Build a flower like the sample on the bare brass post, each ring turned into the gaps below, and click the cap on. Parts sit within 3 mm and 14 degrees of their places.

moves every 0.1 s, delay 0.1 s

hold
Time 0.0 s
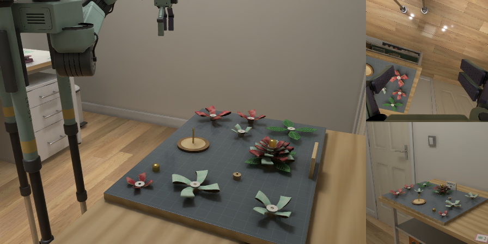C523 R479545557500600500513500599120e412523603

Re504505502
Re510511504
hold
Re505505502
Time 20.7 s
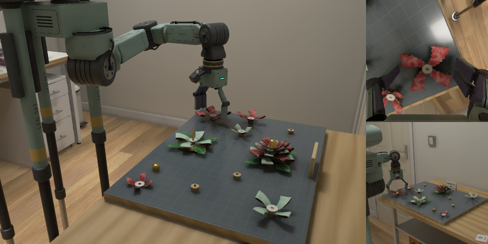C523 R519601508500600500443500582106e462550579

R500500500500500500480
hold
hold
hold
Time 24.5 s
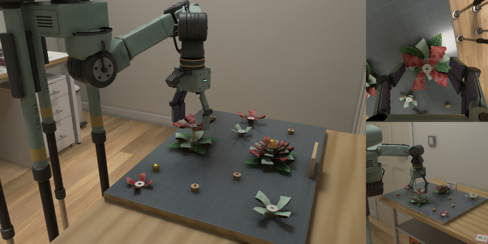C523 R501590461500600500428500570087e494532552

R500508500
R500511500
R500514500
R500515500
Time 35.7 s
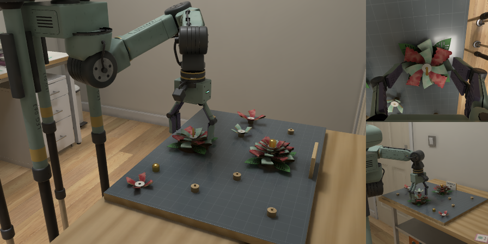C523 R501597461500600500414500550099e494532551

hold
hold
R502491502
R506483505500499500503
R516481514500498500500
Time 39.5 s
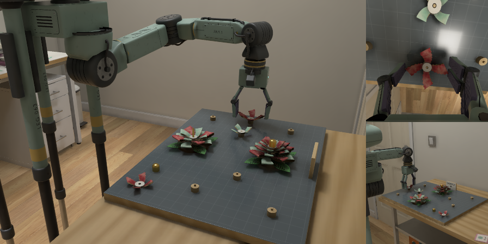C523 R549600501500600500405500533085e485543564

hold
R501501500500500500496
hold
hold
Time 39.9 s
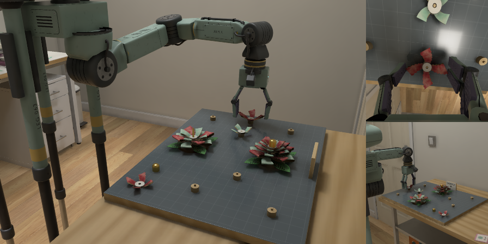C523 R549599501500600500405500533083e485543564

hold
hold
R500494500
R499485499500501500500e499490498
R492473494500505500500e498484497
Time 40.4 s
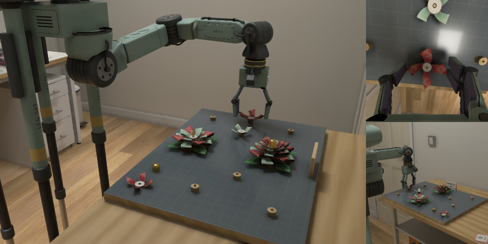C523 R549599501500600500405500533082e485543564

R484466488500510500496e497483497
R476474480500515500509e498488498
R470485475500517501500e500493498
R467493474500519501500e501497498
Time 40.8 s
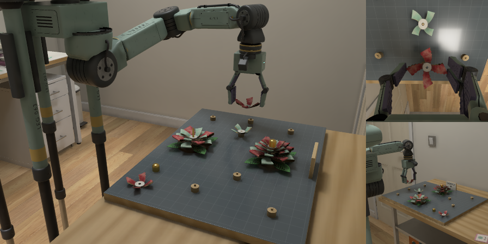C523 R543586496501600500411501546082e483536563

R469498475500519501500
R470500476500519501500
R470501476500519501500
R470500476499519500500
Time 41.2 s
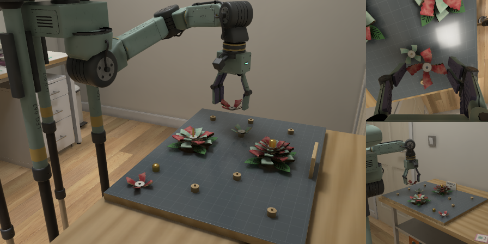C523 R529585485500600501428500569083e485536562

R470500476499519500500e508500492
R469500476500519501500e510498490
R469500475500518501500e512498488
R467501473500518501500e515498484
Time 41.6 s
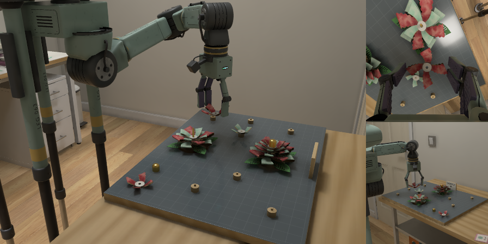C523 R515585474500600500451500587083e488536559

R466502473500516501500e516498483
R476505480499511500500e512501487
R487507489499505500500e507502493
R494505496500502501500
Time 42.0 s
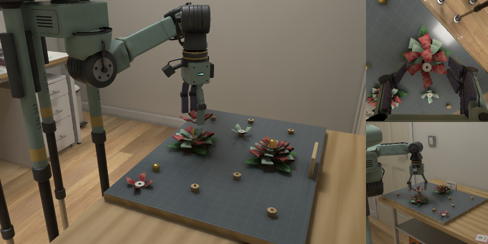C523 R502586463501600500473500596083e494535552

hold
hold
hold
R501501500
R501503500
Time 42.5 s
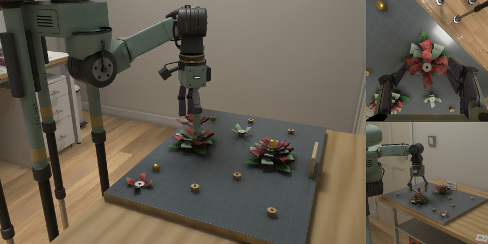C523 R501587462500600500474500597083e495535552

R500504500
R500505500
R500506500
R500506500
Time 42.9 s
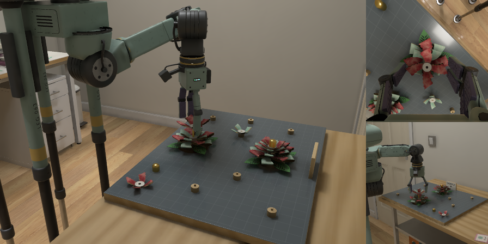C523 R501589462500600500474500597083e496536552

R500509500
R500513500
R500512500
R500509500499500500517
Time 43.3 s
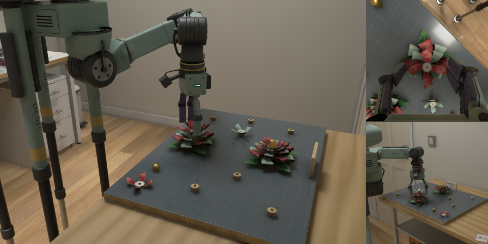C523 R501593462500600501474499597083e496538552

R500505500
hold
hold
hold
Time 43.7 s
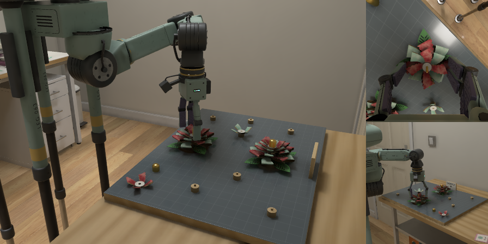C523 R501595462500600500474500597083e496540552

hold
hold
hold
hold
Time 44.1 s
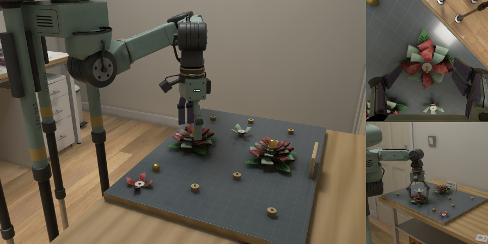C523 R501595462500600500474500597100e496540552

hold
R502491501
R507483503500500500477
R520483508500499500500
R532486513501498500500e494497506
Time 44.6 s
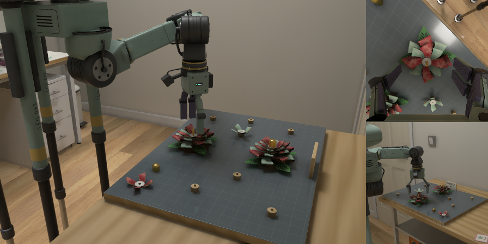C523 R503590463500600500474500597099e495539553

R540491516501498500500e495499505
R543496518500497500500e496503505
R544501518500497500500e499506503
R542505517500497499500e500506502
